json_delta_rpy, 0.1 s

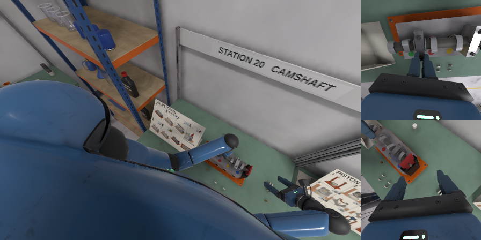R 368 -392 206, 45 45 -77, 71 -70 0, 80. L 402 -89 148, 0 0 -100, -41 -91 0, 12. Base. Camera 91 31 936, 46 24 -85, 46 -89 0

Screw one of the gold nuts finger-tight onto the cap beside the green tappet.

{"left": {"grip": 0.29}}
